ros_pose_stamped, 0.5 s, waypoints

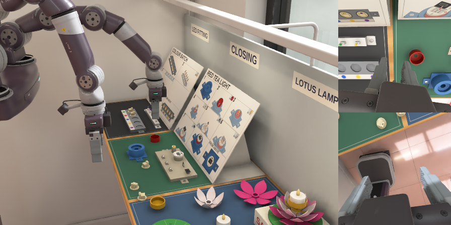R 370 -281 159, 1 0 -100, 0 -100 0, 94. L 579 124 90, -1 0 -100, -3 -100 0, 30. Base. Camera 460 -1316 700, 11 92 -39, 99 -13 -2
right_pose: {position: {x: 0.3699, y: -0.2807, z: 0.1590}, orientation: {x: 1.000, y: 0.001, z: 0.003, w: 0.002}}
right_gripper: {position: 0.0940}
left_pose: {position: {x: 0.5787, y: 0.1236, z: 0.0900}, orientation: {x: -1.000, y: 0.016, z: 0.005, w: 0.001}}
left_gripper: {position: 0.0298}
base: {forward: 0.0000, left: 0.0000, turn_left: 0.000}

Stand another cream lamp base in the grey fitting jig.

right_pose: {position: {x: 0.3680, y: -0.2813, z: 0.1594}, orientation: {x: 1.000, y: 0.000, z: 0.000, w: 0.000}}
left_pose: {position: {x: 0.5775, y: 0.1233, z: 0.0910}, orientation: {x: -1.000, y: 0.010, z: 0.004, w: 0.003}}
base: {forward: 0.0369, left: -0.1133, turn_left: -0.221}
